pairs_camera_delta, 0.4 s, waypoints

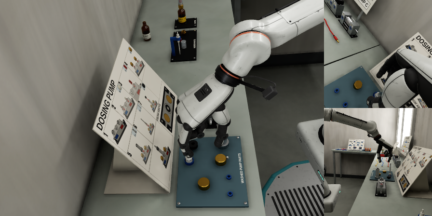R 110 100 876, 13 74 66, -94 31 -16, 37, tips 21 26 176, 21 107 178, 9 62 105, -14 57 94, -30 56 85. Camera 793, -14 -75 -65

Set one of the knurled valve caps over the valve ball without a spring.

position x=+4 y=+70 z=+21 rotation rx=-0.9 ry=-1.0 rz=-0.9 grip=-1 thumb thumb_x=+0 thumb_y=+0 thumb_z=+0 middle middle_x=+0 middle_y=+0 middle_z=-1 ring ring_x=+0 ring_y=+0 ring_z=+0 little little_x=+0 little_y=+0 little_z=+0
